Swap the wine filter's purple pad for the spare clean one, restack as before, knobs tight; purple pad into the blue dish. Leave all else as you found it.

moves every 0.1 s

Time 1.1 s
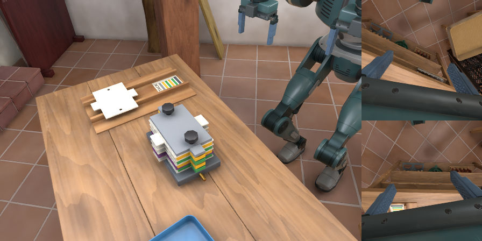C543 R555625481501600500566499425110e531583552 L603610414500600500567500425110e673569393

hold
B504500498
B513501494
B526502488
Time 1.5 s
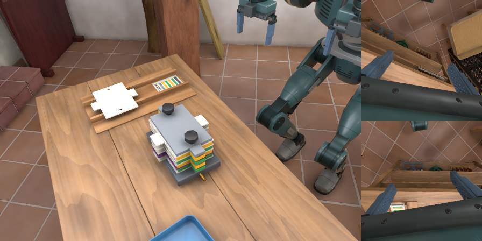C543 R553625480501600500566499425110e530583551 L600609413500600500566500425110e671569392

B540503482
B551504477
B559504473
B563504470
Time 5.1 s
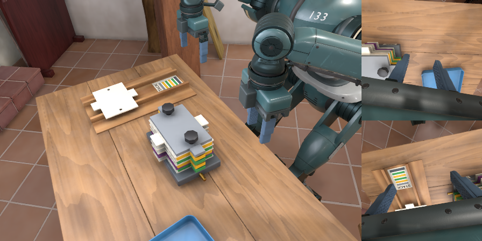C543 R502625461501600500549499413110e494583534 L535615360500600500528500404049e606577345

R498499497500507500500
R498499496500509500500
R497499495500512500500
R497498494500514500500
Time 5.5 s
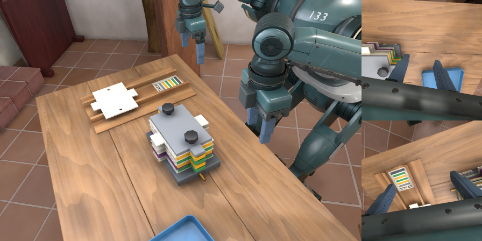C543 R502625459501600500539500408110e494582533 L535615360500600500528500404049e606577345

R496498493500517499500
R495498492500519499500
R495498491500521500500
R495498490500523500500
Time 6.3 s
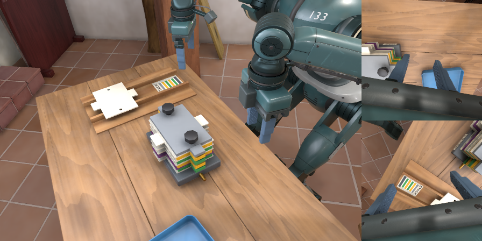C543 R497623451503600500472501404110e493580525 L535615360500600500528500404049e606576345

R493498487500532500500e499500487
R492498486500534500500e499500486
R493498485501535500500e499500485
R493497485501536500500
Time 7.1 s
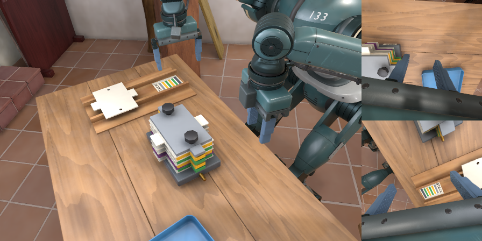C543 R491621438503600501403503476110e493578512 L535615360500600500528500404049e606576345

R493498484501541500500e501500483
R494498484501541500500e502498483
R494498484501541501500e503497484
R494498484501541501500e503498484
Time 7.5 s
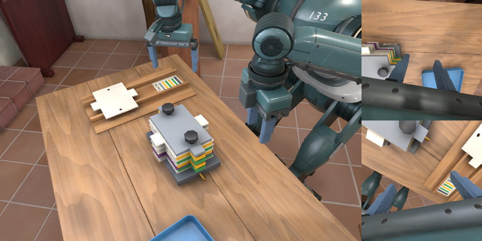C543 R488621432504600501406503535110e494578505 L535615360500600500528500404049e606576345

R495498484501541501500e504497484
R495499484501541501500e504499484
R495498485501541501500e504499484
R495498485501540501500e505498485
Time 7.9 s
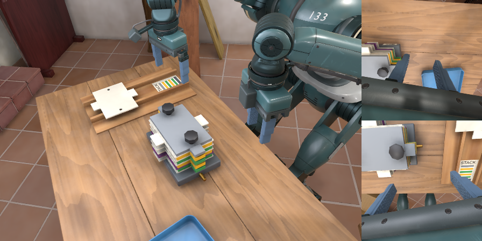C543 R486620425503600501442501582110e495577498 L535615360500600500528500404049e606576345

R496498486500539501500e504499485
R497498486500538501500
R497499487501537501500
R497499487501536501500
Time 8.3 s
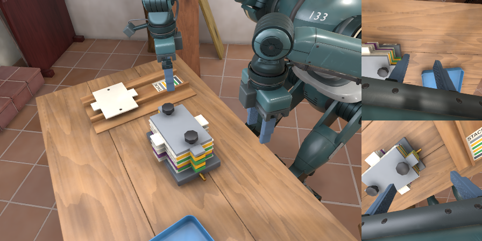C543 R485619420503600501487500599110e497576492 L535615360500600500528500404049e606576345

R497499488500535501500
R497499489500533501500e504501488
R498499489500532501500e504502488
R499499489500530501500e505501488
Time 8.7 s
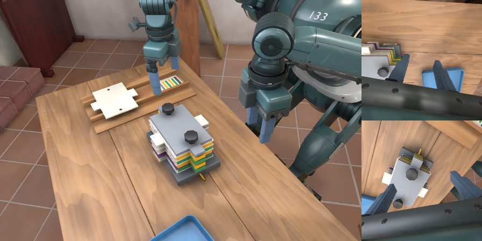C543 R484619415502600501536499593110e500576486 L535615360500600500528500404049e606576345

R498498491500528501500e505500489
R498498492500526501500e504501490
R499499492500524501500
R499500492500522501500
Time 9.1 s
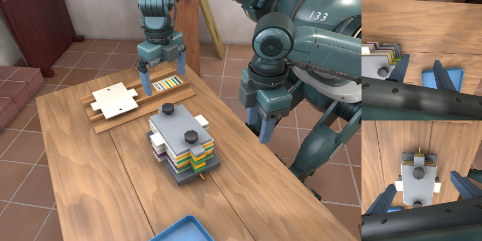C543 R483618411501600500570499571110e502576482 L535615360500600500528500404049e606576345

R499499493500520501500
R499499494500518501500
R500499496499515500500
R500500496499512500500
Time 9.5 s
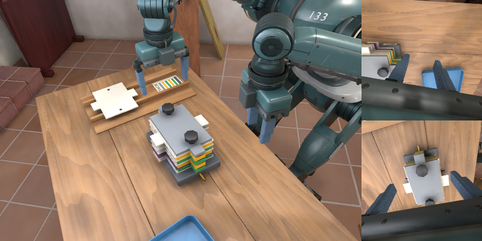C543 R483618408500600501587500549110e503576479 L535615360500600500528500404049e606576345

R500500497500510500500
R500500497500508500500
R500499498500506500500
hold
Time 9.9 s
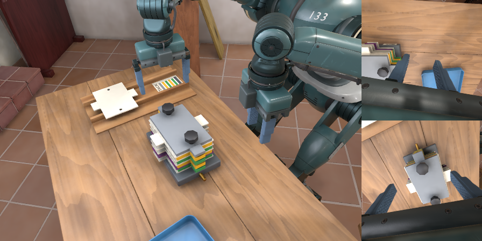C543 R483618407500600500593500536110e504576478 L535615360500600500528500404049e606576345

R500500500
hold
hold
R500501500500501500490
R500505500500503500500
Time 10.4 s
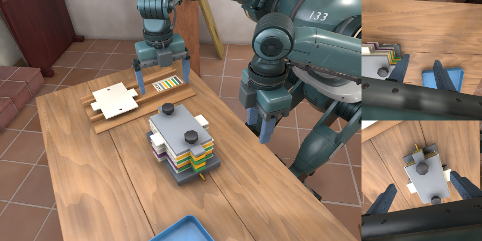C543 R483618407500600500594500535108e504576478 L535615360500600500528500404049e606576345

R500511500500506500478
R500515500500509501500
R500517500500510501481
R501518500500510500500
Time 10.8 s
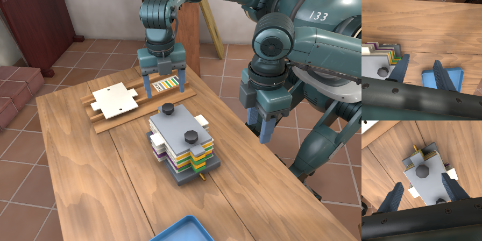C543 R483624407500600500598500522073e503578479 L535615360500600500528500404049e606576345

R500519500500511500480
R500519500500511500500
R500519500500511500485
R501520500500509500500
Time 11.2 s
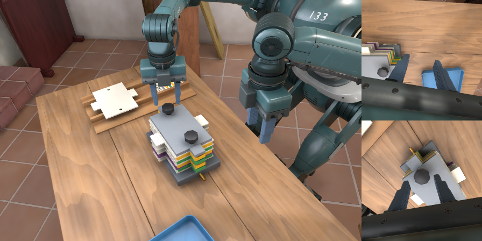C543 R483631407500600500600500508049e501581480 L535615360500600500528500404049e606576345

R500520500500507500500
R500518500499504500500
R500515500
R500508500
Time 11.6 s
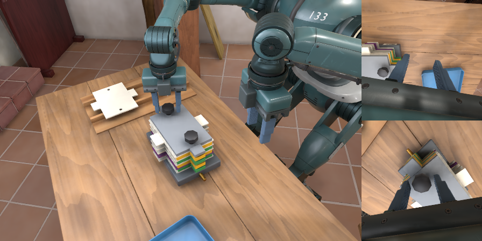C543 R483639407500600500600500501048e500584480 L535615360500600500528500404049e606576345

hold
hold
R500500500500500500460
R500500500500500500460
R500500500500500500460
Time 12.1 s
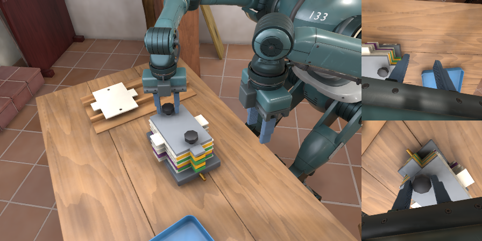C543 R483639407500600500600500501036e499585481 L535615360500600500528500404049e606576345

R500500500500500500461
hold
hold
R500500500501488500500
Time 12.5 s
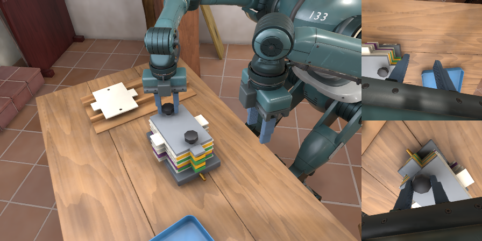C543 R483639407500600500600500503035e499585481 L535615360500600500528500404049e606576345

R500500500501467500500
R500500500501450500500
R500500500501444500500
R499500500502443500500
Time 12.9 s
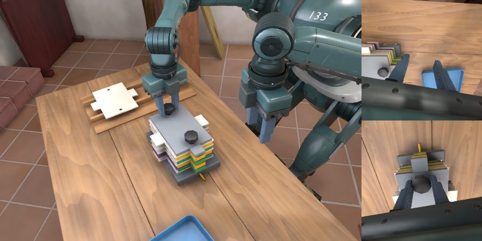C543 R483639407500600499575501566035e499586481 L535615360500600500528500404049e606576345

R499500500502442500500
R499500500502442500500
R499500500502442500500
R499500499502442501500
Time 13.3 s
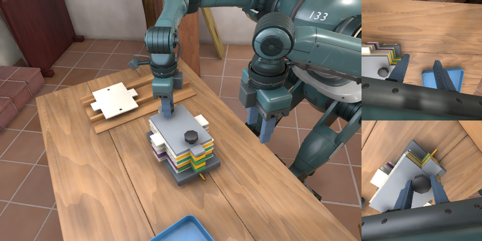C543 R483639407500600499502501600035e498588481 L535615360500600500528500404049e606576345

R498500499502442501500
R498500499502442501500
R498500499502442501500
R499500498502442502500
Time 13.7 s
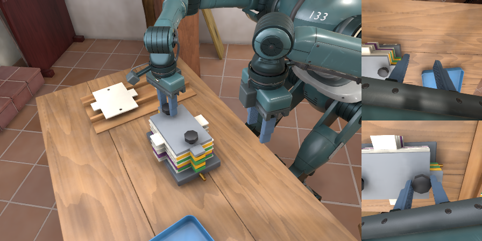C543 R483639407501600499427502568035e498589482 L535615360500600500528500404049e606576345

R499500498502442502500
R499500498502442502500
R499500498502442502500
R499500497501442502500
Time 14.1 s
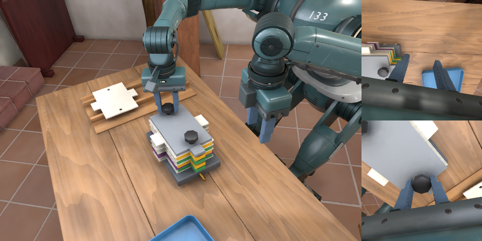C543 R483639408502600499400502503035e498591481 L535615360500600500528500404049e606576345

R500500497501442502500
R500500497501442502500
R500500497500441502500
R500500497500442502500
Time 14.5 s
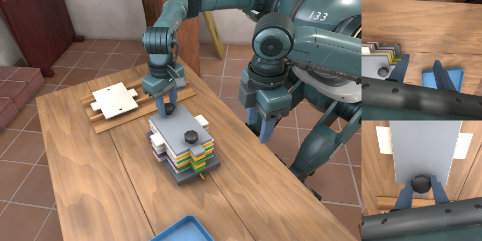C543 R483639407501600500439501421035e498592480 L535615360500600500528500404049e606576345

R501500498500442502500
R501500498500441501500
R501500498500441501500
R501500498500442501500
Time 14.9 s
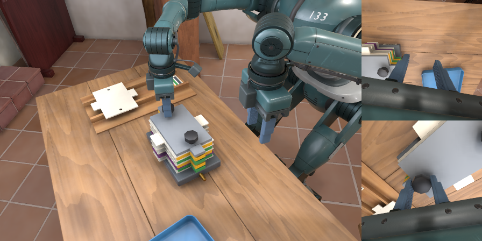C543 R483639407501600500507500400035e498592480 L535615360500600500528500404049e606576345

R501500498500442501500
R501500499500442500500
R501500499500443500500
R501500499500456500500
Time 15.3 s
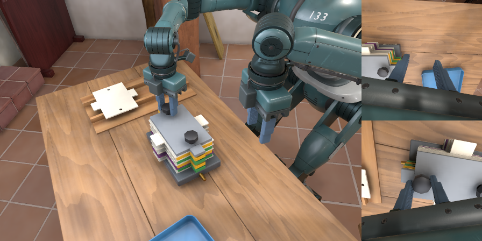C543 R483639407500600500583500445035e498593480 L535615360500600500528500404049e606576345

R501500500500478500500
hold
hold
R501500500500500500510
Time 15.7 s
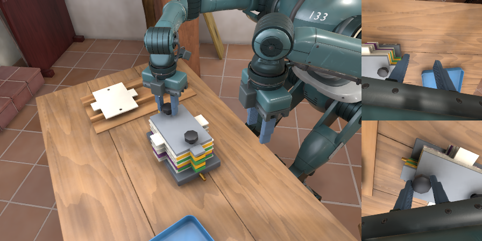C543 R483639407500600500589500454035e498593480 L535615360500600500528500404049e606576345

hold
hold
hold
R499500500500504500500
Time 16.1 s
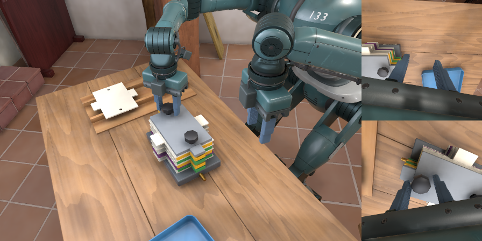C543 R483639407500600500589500454045e498593480 L535615360500600500528500404049e606576345

R499500500500520500500
R500500500500537500500
R500500500500549501500
R500500500499555501500
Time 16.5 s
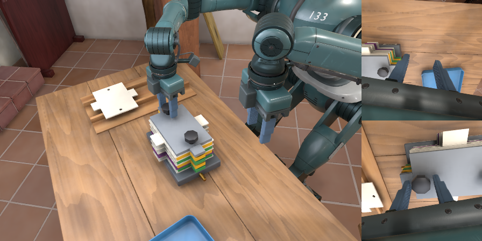C543 R483639407499600500551501414045e498593480 L535615360500600500528500404049e606576345

R500500500499557501500
R500500500499558500500
R500500500499558500500
R500500500499558500500
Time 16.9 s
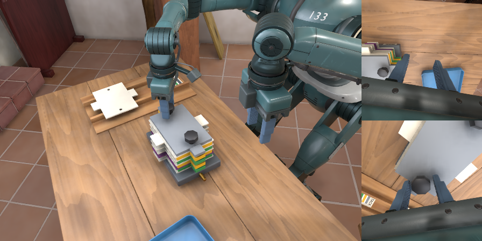C543 R483639407500600500481500402045e498592480 L535615360500600500528500404049e606576345

R499499500499558500500
R499499500499558500500e501493502
R500500500499558501500
R500500500500557501500
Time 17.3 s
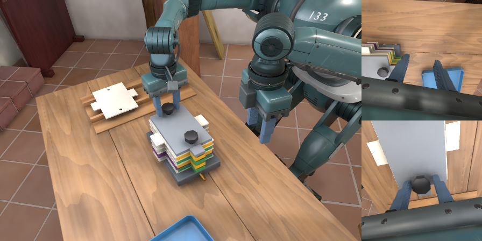C543 R483639407500600500414500448045e498590480 L535615360500600500528500404049e606576345

R500500500499557500500
R500500500499558500500
R500500500499558500500
R500500500499558500500
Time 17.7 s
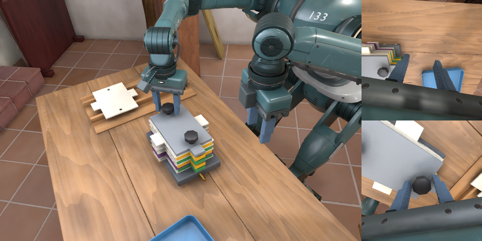C543 R483639407500600500407500538045e498589480 L535615360500600500528500404049e606576345

R500500500499558501500
R500500501500558501500
R500500500500557500500
R500500500499557500500
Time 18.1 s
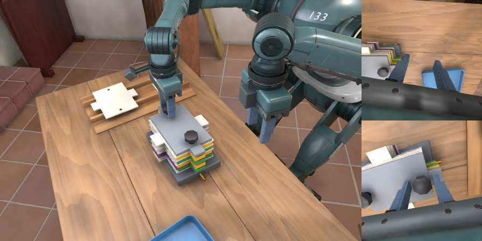C543 R483639407500600500466500594045e499588480 L535615360500600500528500404049e606576345

R500500500499558500500
R500500500499558500500
R499500500499558501500
R500500500499558501500
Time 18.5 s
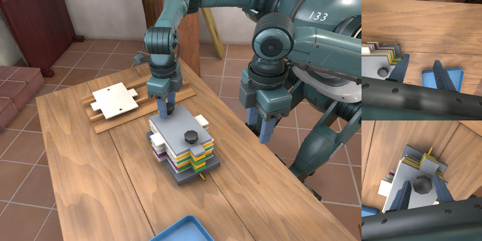C543 R483639407499600500547501588045e499587481 L535615360500600500528500404049e606576345

R500500500499557500500
R500500500499557500500
R499500500500554500500
R500500500500547500500
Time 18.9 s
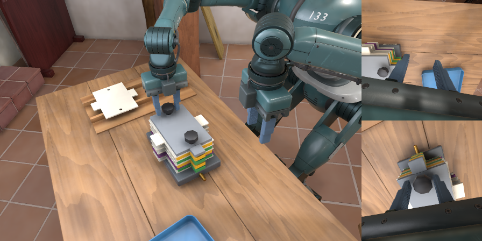C543 R483639407499600500596500529045e499586480 L535615360500600500528500404049e606576345

R500500500500529500500
R500500500499511500500
hold
R500500500500500500460
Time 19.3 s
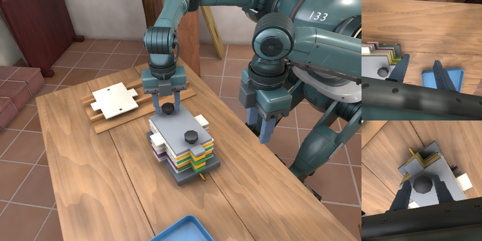C543 R483639407500600500599501512045e499586481 L535615360500600500528500404049e606576345

R500500500500500500460
R500500500500500500460
R498500500500500500464
R498500500500496500500
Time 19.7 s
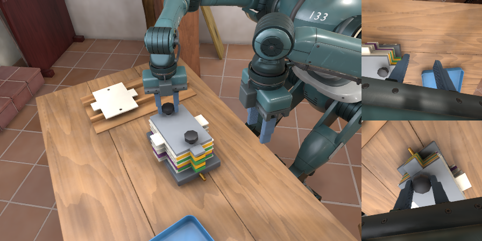C543 R483639407500600500599500512035e499586480 L535615360500600500528500404049e606576345

R498500500500477500500
R498500500501456500500
R498500500501445500500
R498500500501442500500
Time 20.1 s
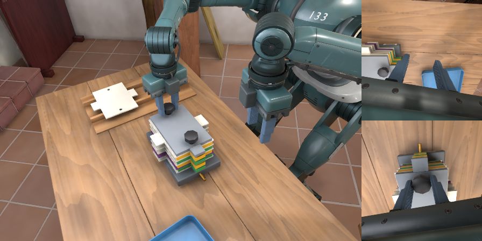C543 R483639407500600499581501559035e499587481 L535615360500600500528500404049e606576345

R498500500501442500500
R498500500502442500500
R498500500502442500500
R497500500502441501500
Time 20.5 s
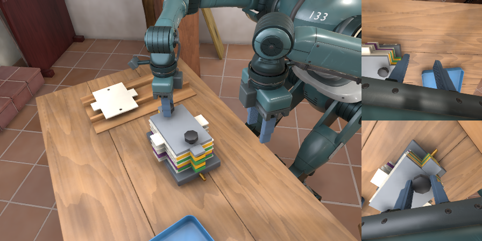C543 R483639407500600499511501599035e498588481 L535615360500600500528500404049e606576345

R497500500502442501500
R497500499502442501500
R497500499502442501500
R497500499502441502500
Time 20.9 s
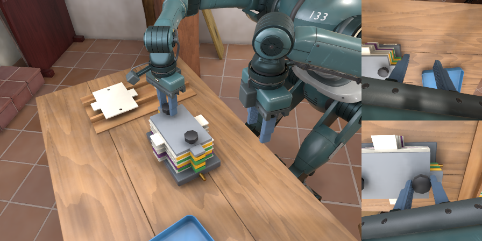C543 R483639407501600498427502568035e498590482 L535615360500600500528500404049e606576345

R498500499502441502500
R498500499502441502500
R498500498502442502500
R498500498502442502500
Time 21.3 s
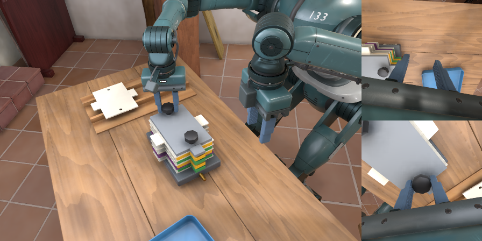C543 R483639407502600499400502502035e498591481 L535615360500600500528500404049e606576345

R498500498501441503500
R498500498501441502500
R499500498500441502500
R499500498500441502500
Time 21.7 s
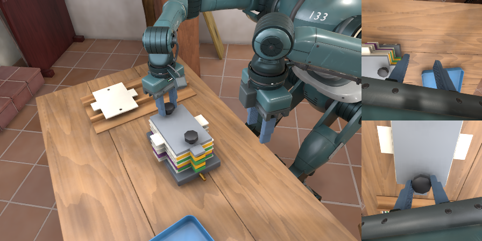C543 R483639407501600500432501427035e498592480 L535615360500600500528500404049e606576345

R499500498500442502500
R499500499500442501500
R499500499500442501500
R500500499500441501500
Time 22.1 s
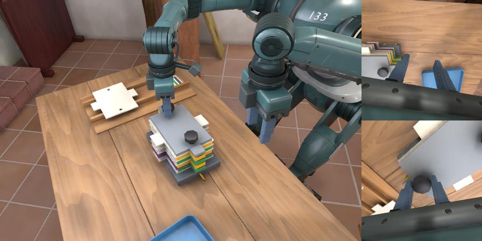C543 R483639407500600501519500402035e498592480 L535615360500600500528500404049e606576345

R500500499500442501500
R500500499500442500500
R500500500500443500500
R499500500500447500500
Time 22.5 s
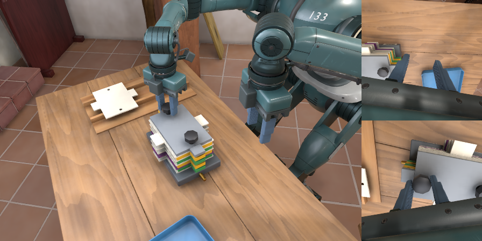C543 R483639407500600500585500447035e498593480 L535615360500600500528500404049e606576345

R499500500500466500500
R499500500500487500500
hold
hold
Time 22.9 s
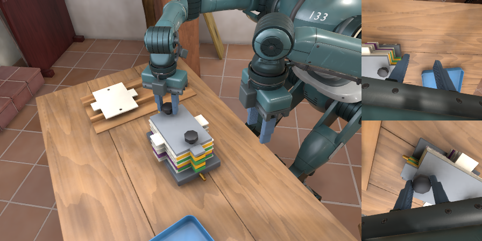C543 R483639407500600500594500466035e498593480 L535615360500600500528500404049e606576345

R499500500500500500510
hold
hold
hold
